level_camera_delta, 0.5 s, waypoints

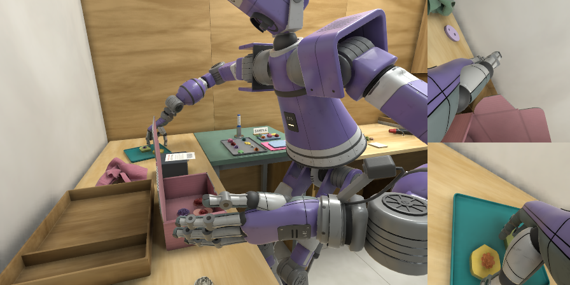R -301 336 1075, 1 100 -1, -100 1 -1, 43, tips 15 7 125, 15 87 125, 6 44 74, -10 40 66. L 17 169 325, -53 -18 83, 83 -32 46, 30, tips 55 -104 75, 27 -143 97, 4 -154 102, -18 -145 97. Base. Camera 387, -1 30 95, 100 4 0

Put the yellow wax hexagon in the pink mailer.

R500535500500500500502t500499500i500501500m500500499r500500499 L500500500500500500501i500500499m500500500r500500500 B500500500
